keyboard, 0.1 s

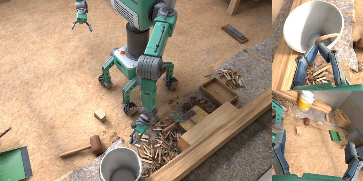R -406 1089 1433, 10 31 -95, -92 -33 -21, 116. L -29 1252 603, -45 67 -59, -79 0 61, 3. Base. Camera 1613, -1 78 62, 100 1 0

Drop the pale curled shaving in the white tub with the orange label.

L> a9 f5 s20 x2
